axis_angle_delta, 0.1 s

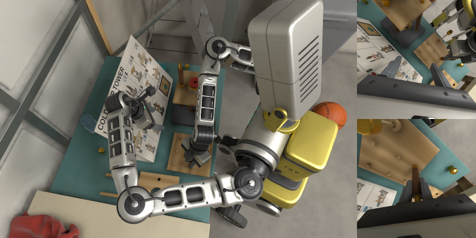R 240 187 91, 9 25 -96, -94 34 0, 21. L 414 144 227, -25 -39 -88, -84 55 0, 76. Base. Camera 112 405 971, 28 -36 -89, -85 -53 -5

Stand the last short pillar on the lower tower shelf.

right position: 0.0 0.0 0.4; gripper: 0.0
left position: 0.0 0.0 0.0
base: 0.0 0.0 0.0
